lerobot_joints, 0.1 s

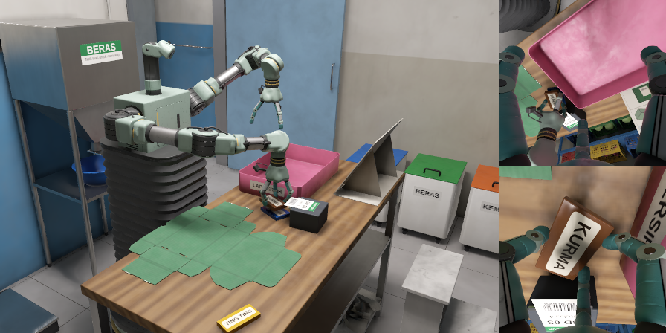R joints 88 -6 -96 52 -120 102 140, 577 69 903, -1 0 -100, 41 91 0, 63, tips 0 -52 147, 29 18 145, -28 18 146. L joints 141 51 -124 109 -94 108 105, 418 293 1140, 0 0 -100, 0 100 0, 142, tips 0 82 147, 71 -41 147, -71 -41 147. Torso joints 361. Base. Camera 1298 -1277 1664, -49 78 -38, 85 53 1
{"right_j1.pos": 87.8, "right_j2.pos": -5.7, "right_j3.pos": -95.7, "right_j4.pos": 51.8, "right_j5.pos": -119.7, "right_j6.pos": 101.8, "right_j7.pos": 140.4, "right_grip.pos": 45, "right_thumb_x.pos": 0.0, "right_thumb_y.pos": -52.1, "right_thumb_z.pos": 146.6, "right_index_x.pos": 28.6, "right_index_y.pos": 18.0, "right_index_z.pos": 145.3, "right_middle_x.pos": -27.7, "right_middle_y.pos": 18.1, "right_middle_z.pos": 145.7, "left_j1.pos": 140.9, "left_j2.pos": 50.6, "left_j3.pos": -123.6, "left_j4.pos": 109.5, "left_j5.pos": -93.7, "left_j6.pos": 107.7, "left_j7.pos": 104.8, "left_grip.pos": 100, "left_thumb_x.pos": 0.0, "left_thumb_y.pos": 82.0, "left_thumb_z.pos": 146.6, "left_index_x.pos": 71.1, "left_index_y.pos": -41.0, "left_index_z.pos": 146.5, "left_middle_x.pos": -71.1, "left_middle_y.pos": -41.0, "left_middle_z.pos": 146.6, "t1.pos": 361.1, "forward.pos": 0.0, "left.pos": 0.0, "turn_left.pos": 0.0}

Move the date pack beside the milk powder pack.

{"right_j1.pos": 85.5, "right_j2.pos": -7.2, "right_j3.pos": -96.3, "right_j4.pos": 47.2, "right_j5.pos": -120.0, "right_j6.pos": 99.6, "right_j7.pos": 138.4, "right_grip.pos": 34, "right_thumb_x.pos": 0.0, "right_thumb_y.pos": -46.1, "right_thumb_z.pos": 146.5, "right_index_x.pos": 28.6, "right_index_y.pos": 14.9, "right_index_z.pos": 145.3, "right_middle_x.pos": -29.7, "right_middle_y.pos": 16.1, "right_middle_z.pos": 145.7, "left_j1.pos": 140.5, "left_j2.pos": 50.3, "left_j3.pos": -123.8, "left_j4.pos": 108.7, "left_j5.pos": -93.7, "left_j6.pos": 107.6, "left_j7.pos": 104.3, "left_grip.pos": 100, "left_thumb_x.pos": 0.0, "left_thumb_y.pos": 82.0, "left_thumb_z.pos": 146.6, "left_index_x.pos": 71.1, "left_index_y.pos": -41.0, "left_index_z.pos": 146.5, "left_middle_x.pos": -71.1, "left_middle_y.pos": -41.0, "left_middle_z.pos": 146.5, "t1.pos": 361.1, "forward.pos": 0.1, "left.pos": 0.1, "turn_left.pos": 0.0}
